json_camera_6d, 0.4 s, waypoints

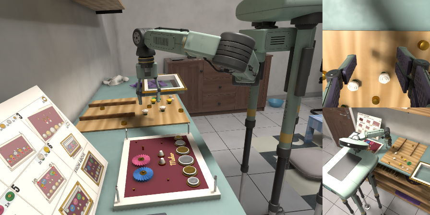R -51 -37 874, 5 94 34, -99 8 -7, 62. Base. Camera 383, -5 -94 -35
{"arm": {"position": [-0.051, -0.037, 0.874], "rotation": [0.093, 0.339, -0.936, -0.994, 0.082, -0.069], "gripper": 0.062}, "base": [0.000, 0.000, 0.000]}

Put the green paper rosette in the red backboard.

{"arm": {"position": [-0.045, -0.089, 1.012], "rotation": [0.093, 0.345, -0.934, -0.994, 0.083, -0.068], "gripper": 0.062}, "base": [0.000, 0.000, 0.000]}
